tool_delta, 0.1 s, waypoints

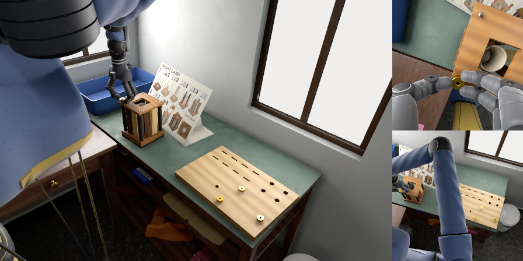R -311 648 1177, -1 100 0, 89 0 -46, 13, tips 0 -21 158, 15 15 160, -15 15 160. Camera 1611, 3 56 83, 100 -5 0

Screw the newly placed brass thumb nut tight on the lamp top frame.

R499500500500500552487t500505498i500497498m500496498
